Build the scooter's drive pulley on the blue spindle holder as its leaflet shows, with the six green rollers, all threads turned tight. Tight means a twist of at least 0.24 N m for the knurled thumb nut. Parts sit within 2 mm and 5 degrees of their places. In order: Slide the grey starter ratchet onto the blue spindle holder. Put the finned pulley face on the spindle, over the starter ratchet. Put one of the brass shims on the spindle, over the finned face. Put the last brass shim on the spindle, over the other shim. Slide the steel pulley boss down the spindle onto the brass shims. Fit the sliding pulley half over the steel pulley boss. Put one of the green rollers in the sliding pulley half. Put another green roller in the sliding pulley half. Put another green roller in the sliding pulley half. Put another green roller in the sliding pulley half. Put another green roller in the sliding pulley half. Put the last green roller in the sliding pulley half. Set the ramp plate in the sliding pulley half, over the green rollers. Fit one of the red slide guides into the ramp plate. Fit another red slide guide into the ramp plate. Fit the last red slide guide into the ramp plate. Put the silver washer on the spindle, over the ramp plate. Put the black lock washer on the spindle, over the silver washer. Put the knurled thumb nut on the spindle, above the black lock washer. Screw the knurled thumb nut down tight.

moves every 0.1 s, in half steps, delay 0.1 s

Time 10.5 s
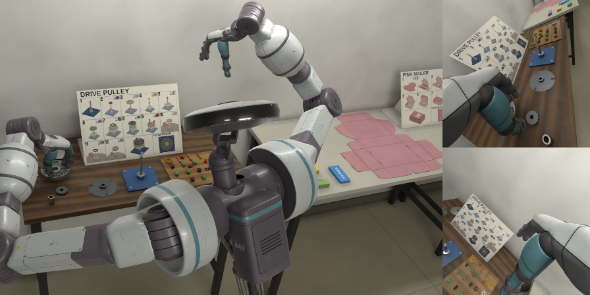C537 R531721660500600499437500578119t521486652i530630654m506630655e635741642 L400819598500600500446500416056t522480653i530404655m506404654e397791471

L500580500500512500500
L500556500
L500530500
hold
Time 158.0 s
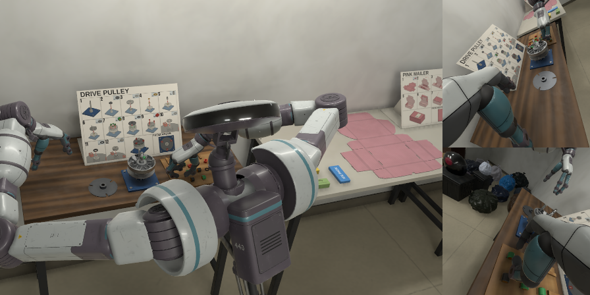C537 R511834627498600499405498468008t524538633i526578635m509554593e643743638 L393804602500600500439500421119t522514652i530371654m505370655e395785479

R500522490
R501520494
R500514498
hold
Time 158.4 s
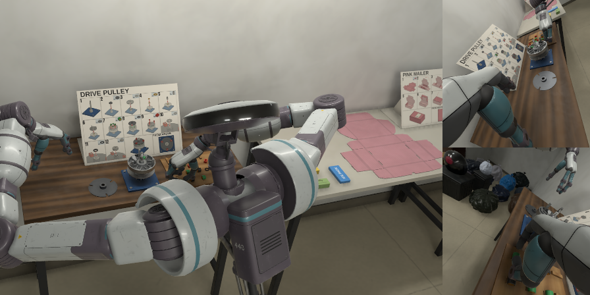C537 R511838625498600499405498468008t524538633i526578635m509554593e642745638 L393804602500600500439500421119t522514652i530371654m505370655e395785479

R500502500
hold
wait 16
Rt500504500i500496500
Rt500505500
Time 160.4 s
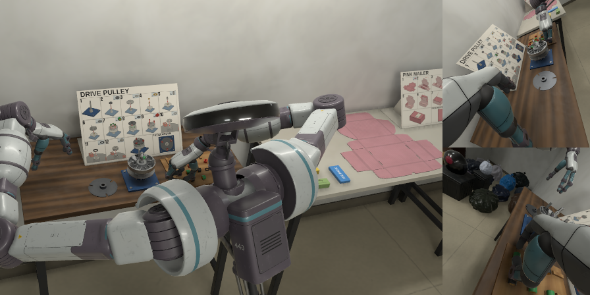C537 R511838625498600499405498468008t524538633i526578635m509554593e642745638 L393804602500600500439500421119t522514652i530371654m505370655e395785479

Ri501495500
Rt500503500i501495500
Rt500502500i501495500
Rt500503500i500495500
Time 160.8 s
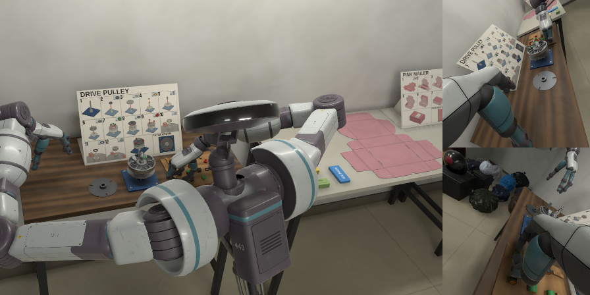C537 R511838625498600499405498468001t524543633i527573635m509554593e642745638 L393804602500600500439500421119t522514652i530371654m505370655e395785479

Rt500499499i500499499
Rt500501498i500498498m500500498
Rt501504497i501496497m500499496
hold
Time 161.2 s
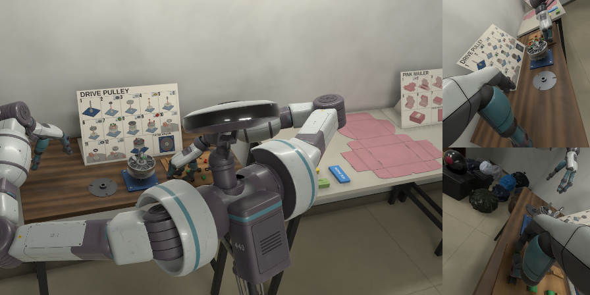C537 R511838625498600499405498468000t524542633i527571635m509555592e642745638 L393804602500600500439500421119t522514652i530371654m505370655e395785479

R500494500t501505498i501495498m500500496
R500484500m500500496
R500466500500508500500m500500496
R498450500500518500500m500500496
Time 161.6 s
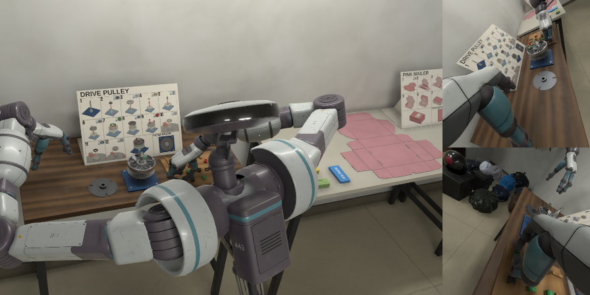C537 R511837626498600499405498468000t524542633i527571635m509554587e642744638 L393804602500600500439500421119t522514652i530371654m505370655e395785479

R494440499502528500500e518478491
R488438500502536500500m500500496e511474494
R477442502504546501500
R467444502504552501500m500500497
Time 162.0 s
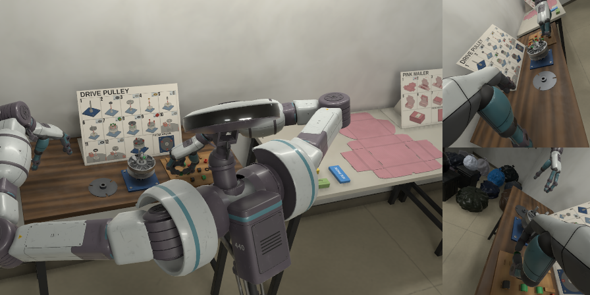C537 R509824626498600501401498489000t524542633i527571635m509554582e645740637 L393804601500600500439500421119t522514652i530371654m505370655e395784479

R459452503504558501500m500501498
R453456503504560501500
R450462505506562501500
R448466505506562499500m500501499e412488535
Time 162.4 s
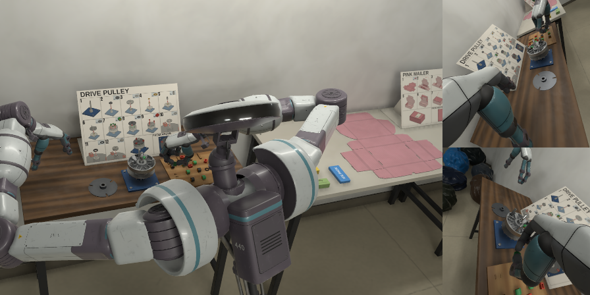C537 R502816627499600503403498523000t524542633i527571635m509555580e640739639 L393804602500600500439500421119t522514652i530371654m505370655e395784479

R448470505506562499500e396482536
R446470504506562499500
R447476502505562497500
R444476504505562497500
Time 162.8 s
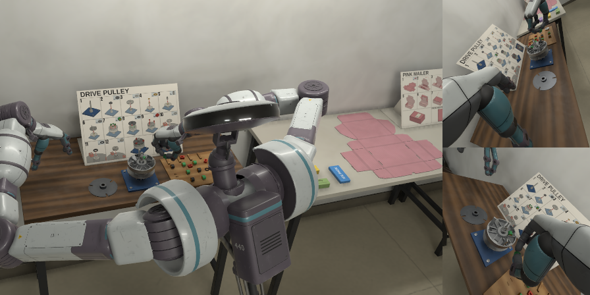C537 R491809628501600506425497566001t524542633i527571635m509556579e616736648 L393804601500600500439500421119t522514652i530371654m505370655e395785479

R446484504505560495500e362486519
R448492505505558495500e362486509
R457506502503552494500e381496504
R467520502503542494500
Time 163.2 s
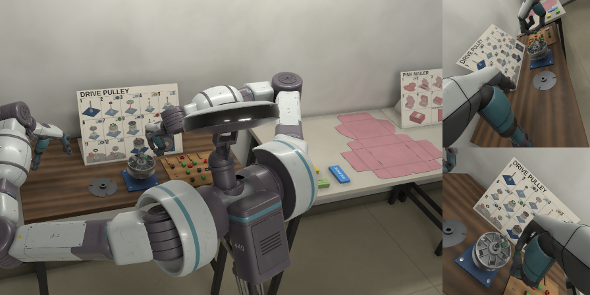C537 R481805630505600506457497590001t524542633i527571635m509556579e591734651 L393804602500600500439500421119t522514652i530371654m505370655e395784479

R484538499501530494500
R492532501502518498500
R500526500
R502514500500502498500
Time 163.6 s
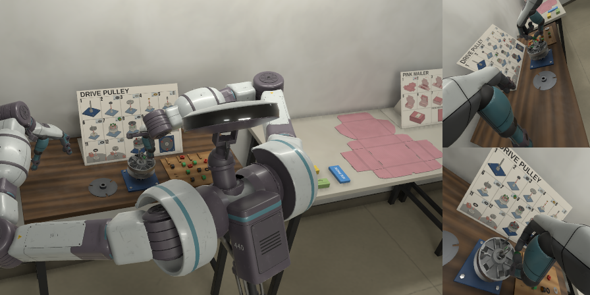C537 R478811630508600505474497597001t524542633i527571635m509556579e583737651 L393804602500600500439500420119t522514652i530371654m505370655e395784479

R500502500
hold
hold
hold
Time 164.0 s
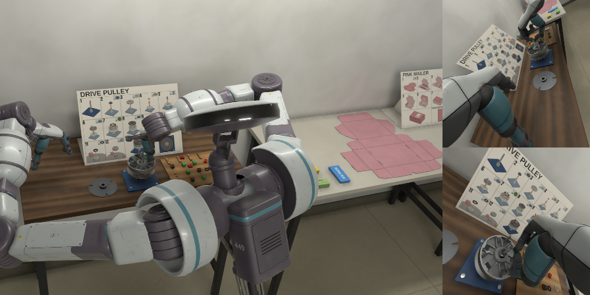C537 R478813630509599505475497597001t524542633i527571635m509556579e582738651 L393804602500600500439500421119t522514652i530371654m505370655e395785479

hold
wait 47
Rt501505499i501495497
hold
hold
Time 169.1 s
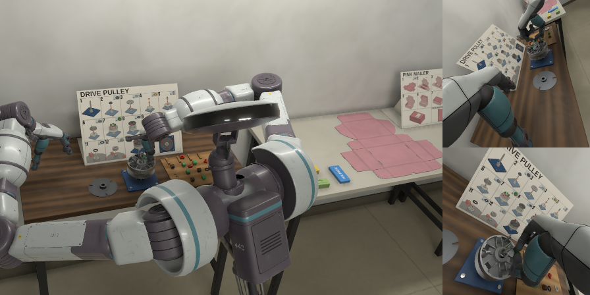C537 R478813630509599505475497597001t524542633i527571635m509556579e582738651 L393804602500600500439500421119t522514652i530371654m505370655e395785479

hold
hold
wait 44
Rt501506497i500496498
R498502500502498500500
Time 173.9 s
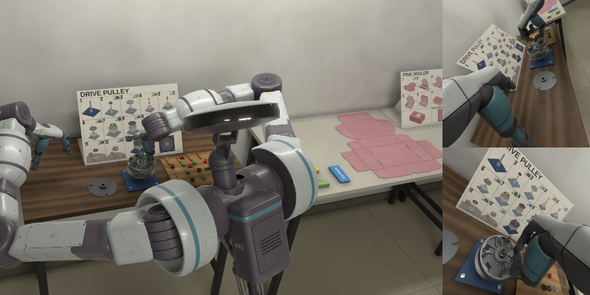C537 R478813630509599505475497597001t524542634i527571635m509556579e582738651 L393804602500600500439500421119t522514652i530371654m505370655e395785479

R498508498502494500500
R498514498502492500500
R498518498502492500500
R498518498502494500500e500504500
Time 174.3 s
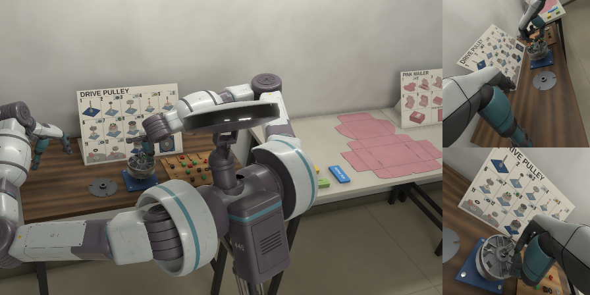C537 R477814629509599507472496596001t524542633i527571635m509556579e582739651 L393804602500600500439500421119t522514652i530371654m505370655e395785479

R500516498500496500500e502502500
R500512500e502500500
hold
hold
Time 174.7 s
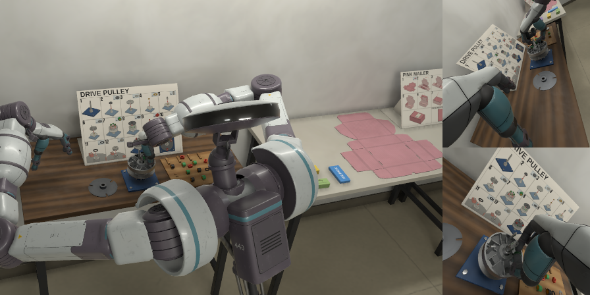C537 R477817629509599507469496595001t524542633i527571635m509556579e582740651 L393804601500600500439500421119t522514652i530371654m505370655e395784479

hold
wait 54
Rt500506497i501496499
hold
hold
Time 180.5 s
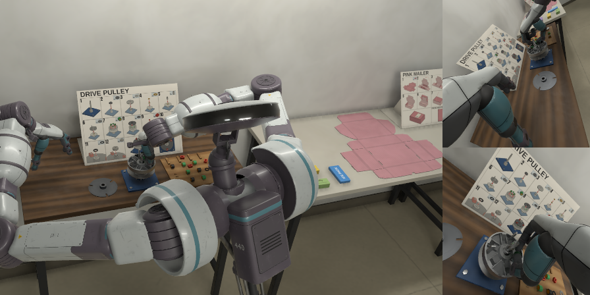C537 R477817629509599507469496595000t524543633i527572636m509556579e582740651 L393804602500600500439500421119t522514652i530371654m505370655e395784479

hold
hold
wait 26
Rt502505498i501495497
hold
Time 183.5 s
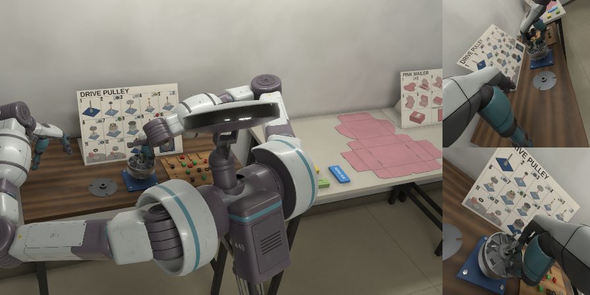C537 R477817629509599507469496595000t524543633i527572636m509556579e582740651 L393804602500600500439500421119t522514652i530371654m505370655e395784479

hold
hold
hold
hold
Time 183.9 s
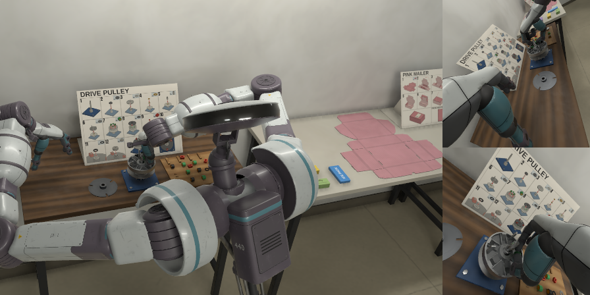C537 R477817629509599507469496595000t524543633i528572636m509556579e582740651 L393804602500600500439500421119t522514652i530371654m505370655e395784479

R500500500502502502500
R502502500506508503500
R502504498508512503500
R500504498
R498504500504504501500
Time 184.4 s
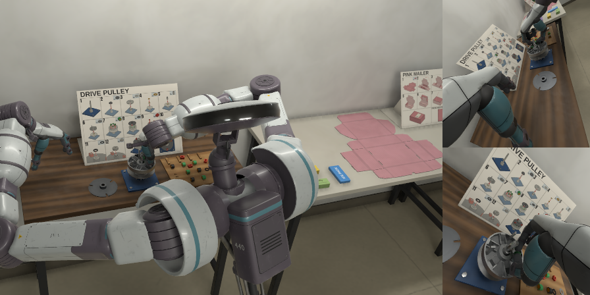C537 R478818629507599510475492596000t524543633i528572636m509556579e580741651 L393804602500600500439500421119t522514652i530371654m505370655e395784479

R500506500
R500508500
hold
hold
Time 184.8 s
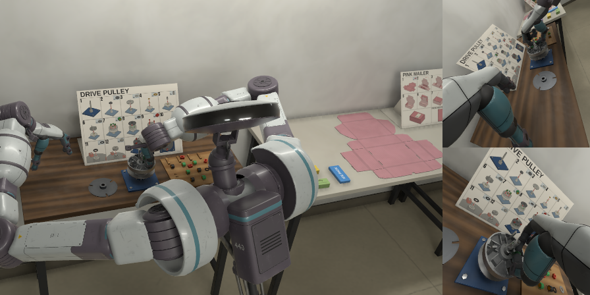C537 R477819629507599511476491597000t524543633i528572636m509556579e579742651 L393804602500600500439500421119t522514652i530371654m505370655e395784479

hold
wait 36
Rt501504499
hold
hold
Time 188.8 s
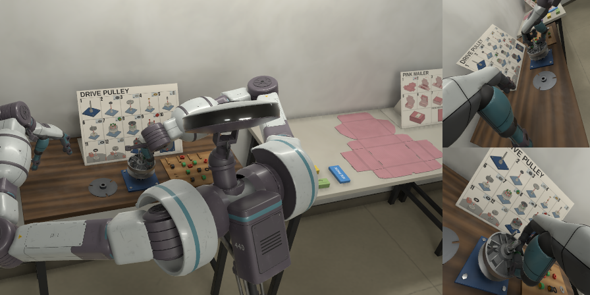C537 R477819629507599511475491596000t524543633i528571636m509556579e579742651 L393804602500600500439500421119t522514652i530371654m505370655e395784479

Rt502506498i501494497
hold
hold
hold
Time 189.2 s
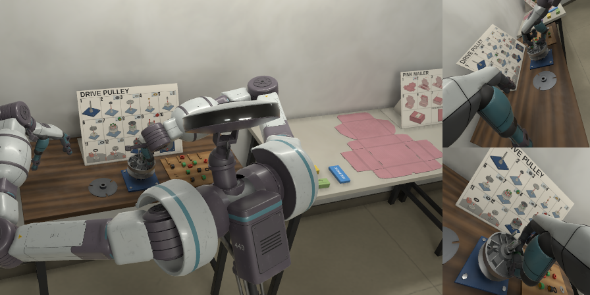C537 R477819629507599511475491596001t525542634i528571635m509556579e579742651 L393804602500600500439500421119t522514652i530371654m505370655e395784479

hold
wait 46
Rt501507497i500495498
hold
hold
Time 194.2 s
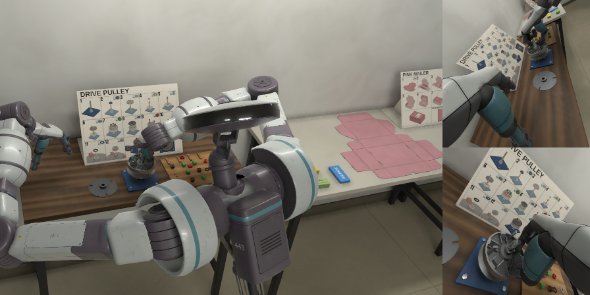C537 R477819629507599511475491596001t525542634i528571636m509556579e579742651 L393804602500600500439500421119t522514652i530371654m505370655e395784479

hold
hold
hold
hold
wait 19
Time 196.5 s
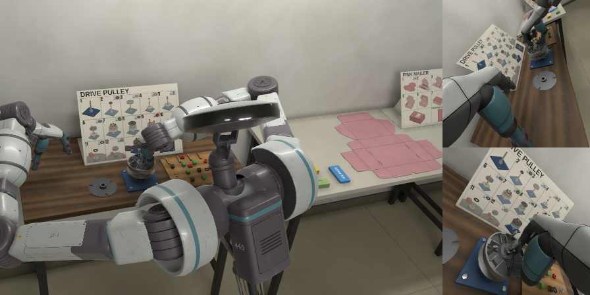C537 R477819629507599511475491596000t525543634i527571636m509556579e579742651 L393804602500600500439500421119t522514652i530371654m505370655e395784479

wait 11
Rt501506497
Rt500503499i500497499
Rt500499500i500501500
hold
hold
Rt500497500i500504500m500499503
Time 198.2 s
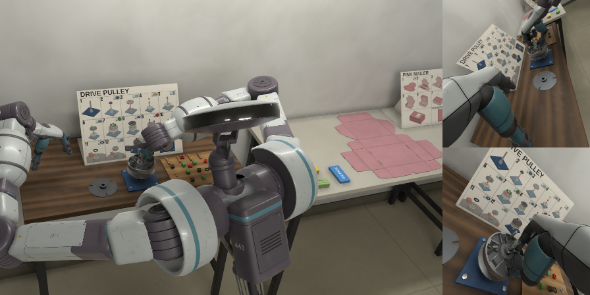C537 R477819629507599511475491596001t525542634i527572636m509556579e579742651 L393804602500600500439500421119t522514652i530371654m505370655e395784479

Rt500495500i499507500m500499508
Rt500496499m500498509
Rm500499509
Rt500500499i500501499m500500506
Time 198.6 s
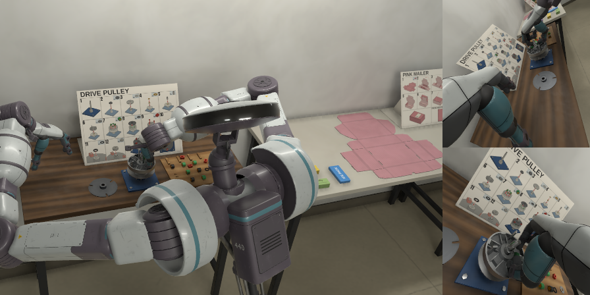C537 R477819629507599511475491596008t525538633i526578636m509554588e579742651 L393804602500600500439500421119t522514652i530371654m505370655e395784479

Rm500501504
R500496500
R500490500m500500502
R500478500m500500501
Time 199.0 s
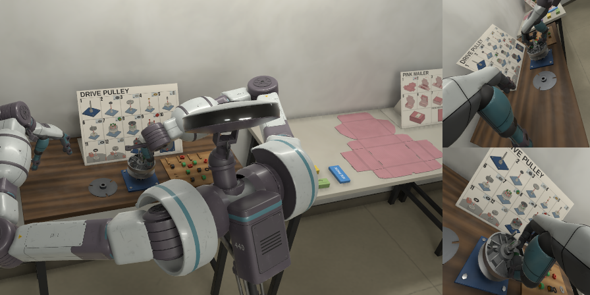C537 R477818629507599511475491596008t524538633i526579635m509555592e579742651 L393804602500600500439500421119t522514652i530371654m505370655e395784479

R500470500
R502464500500496500500e514476503
R504466501498490500500e522474502
R513470505498480500500e546478502
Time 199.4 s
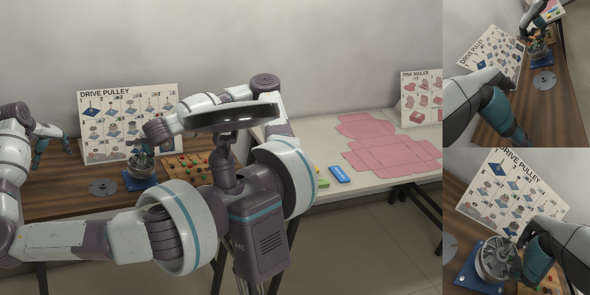C537 R478813630507599511474491596008t525538633i526579635m509554593e580739651 L393804602500600500439500421119t522514652i530371654m505370655e395785479

R524476511498468502500e579484502
R542490516498456502500e612494498
R553508522496446501500e643500494
R556514525495440503500e659504485
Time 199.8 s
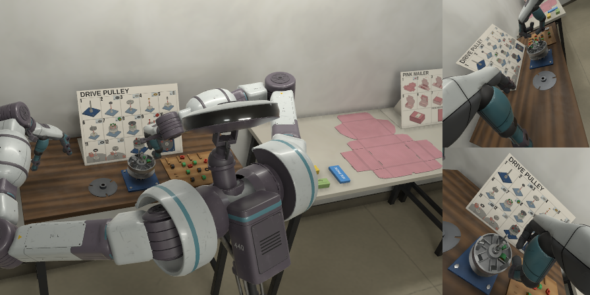C537 R483809631504599512451492587008t525538633i526579635m509554593e594736651 L393804601500600500439500421119t522514652i530371654m505370655e395785479

R558524525493438503500e657514474
R556522525493438503500e651516465
R558522525494438501500e636508460
R559528523492438501500e619508459
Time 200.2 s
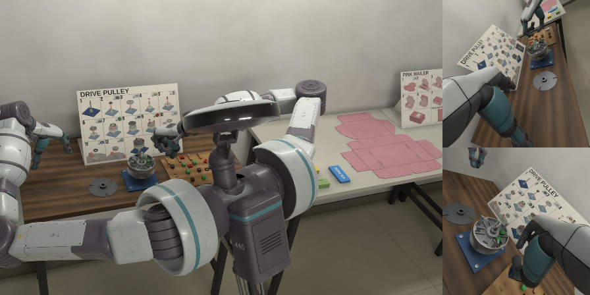C537 R494813636499600509420494559008t525538633i526579635m509554593e623737646 L393803602500600500439500420119t522514652i530371654m505370655e395784479

R556526525492438501500e597502461
R550520526494442501500e573490467
R547520523494448499500e551490475
R543520520494452499500e538494481
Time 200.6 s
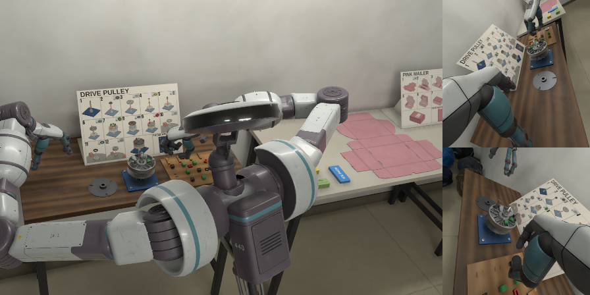C537 R505817640497600505403496522008t525538633i526579635m509554593e642737638 L393804602500600500439500421119t522514652i530371654m505370655e395785479

R541526520494452499500
R541530520494452499500
R537538519494452497500 L500502500
R532544516496454497500
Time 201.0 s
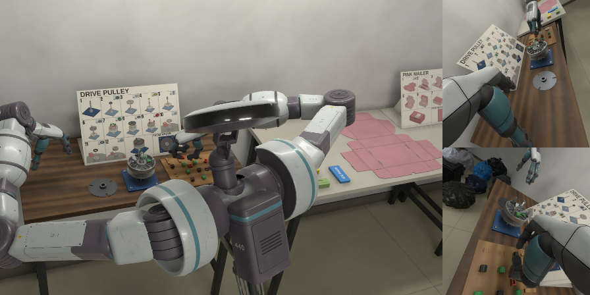C537 R513822643497600502401497489008t525538633i526579635m509554593e648737635 L393804601500600500439500420119t522514652i530371654m505370655e395784479

R521550510496462497500
R511548506498476498500
R504536503498488498500
R500518500
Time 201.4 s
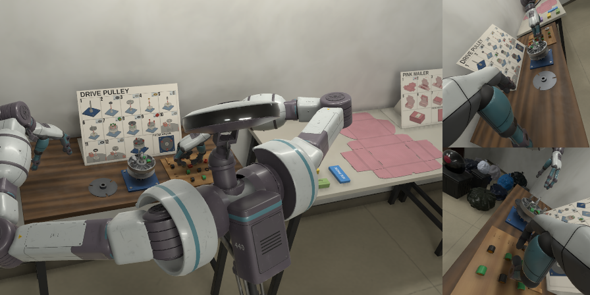C537 R517832645498600499406498467008t525538633i526579635m509554593e646741636 L393804602500600500439500420119t522514652i530371654m505370655e395784479

R500504498500498500500
hold
R500500500
hold
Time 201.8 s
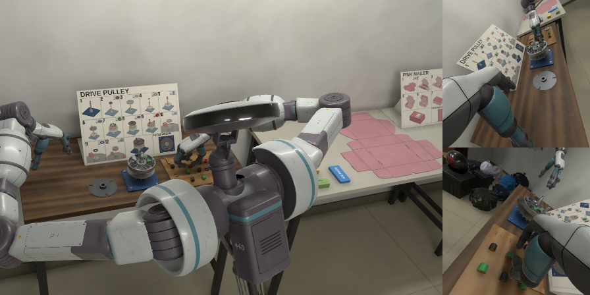C537 R517833645498600499406498466008t525538633i526579635m509554593e646741636 L393804601500600500439500421119t522514652i530371654m505370655e395784479

hold
hold
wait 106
R501504492500502500500
R501510486498504500500
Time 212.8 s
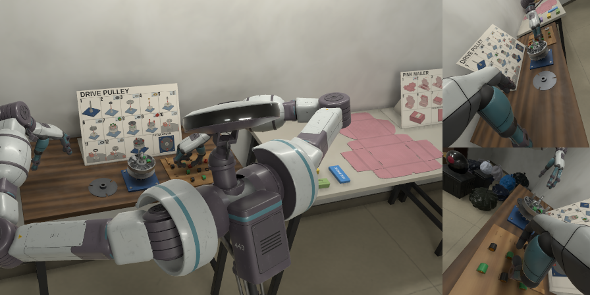C537 R517833645498600499406498466008t525538633i526579635m509554593e646741636 L393804601500600500439500421119t522514652i530371654m505370655e395784479

R503518484498504500500
R502522490
R501520494500502500500
R500514498
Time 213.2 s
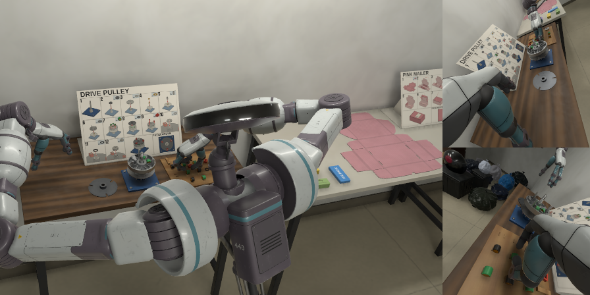C537 R517836642498600499405498468008t525538633i526579635m509554593e646742636 L393804601500600500439500421119t522514652i530371654m505370655e395784479

R500508500
hold
hold
hold
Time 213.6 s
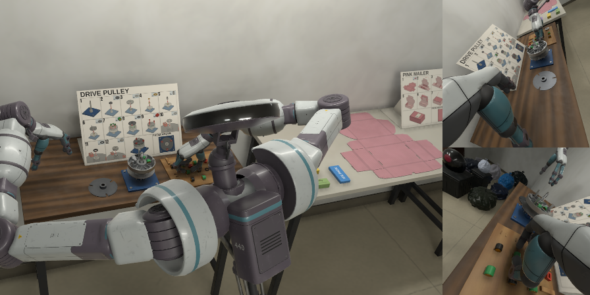C537 R517838642498600499405498468008t525538633i526579635m509554593e645743637 L393804601500600500439500421119t522514652i530371654m505370655e395784479

hold
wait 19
Rt500502500i500498500
Rt499504500i500496500
Ri500496500
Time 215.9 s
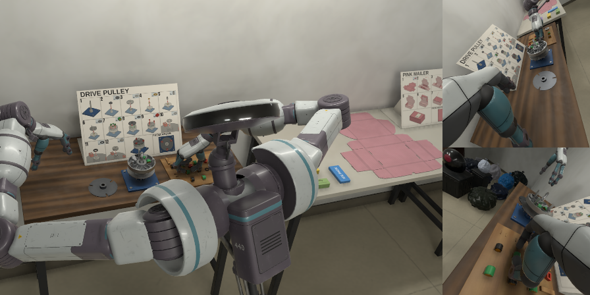C537 R517838642498600499405498468008t525538633i526578635m509554593e645743637 L393804601500600500439500421119t522514652i530371654m505370655e395784479

Rt500503500i501496500
Rt500503500i500496500
Ri500496500
Rt500503500i500496500
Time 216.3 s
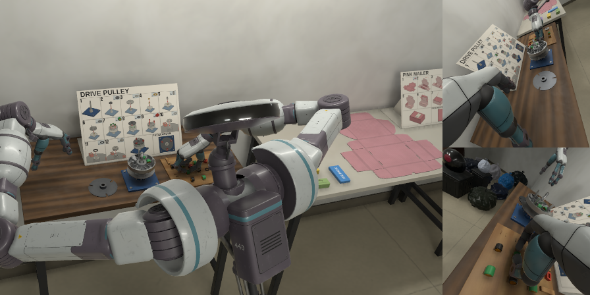C537 R517838642498600499405498468001t524542633i527573635m509554593e645743637 L393804601500600500439500421119t522514652i530371654m505370655e395784479

Rt500499500i500499500
Rt500501499i500498499m500500499
Rt501503498i501497498m500500496
R500496500t501504498i501496498
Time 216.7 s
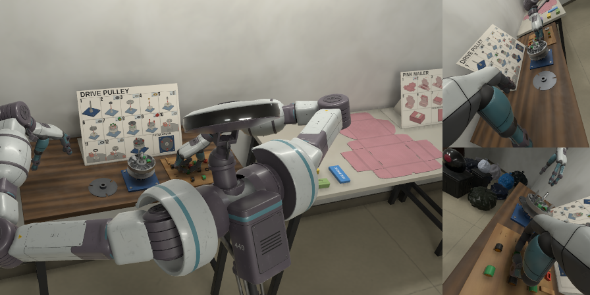C537 R517838642498600499405498468000t524543633i527572636m509554593e645743637 L393804601500600500439500421119t522514652i530371654m505370655e395784479

R500488500t501506498i501495498m500500496
R500474500m500500496
R496456499502496500500m500500496
R489444496502494500500m500500496
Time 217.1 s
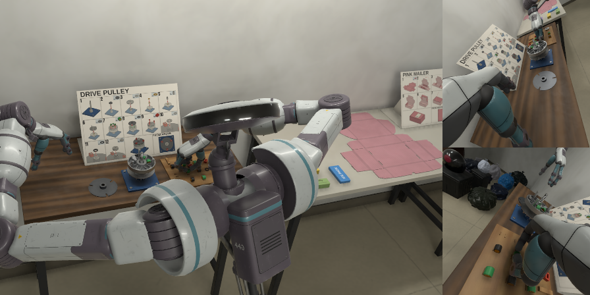C537 R517834642498600499405498468000t524543633i527572636m509555587e647742636 L393804602500600500439500421119t522514652i530371654m505370655e395784479

R475438491502490500500i501494497m500500496e484480507
R455438488502488500500e468474517
R435438486504484501500m500500496e444474526
R418442481504480501500e425478533
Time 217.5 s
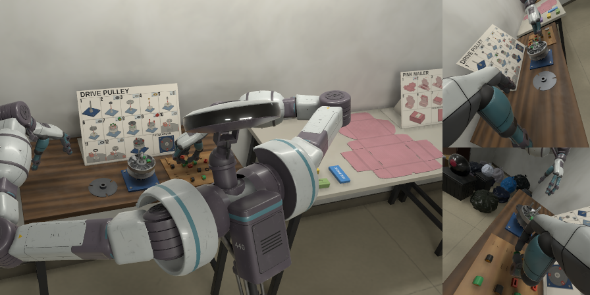C537 R511822641497600501408498462000t524543633i527572636m509555582e641738639 L393804601500600500439500420119t522514652i530371654m505370655e395785479

R400440477504476503500e408474536
R391440474504474503500m500501498e396472536
R387440473505474505500e386476532
R391444472505476505500e394480525
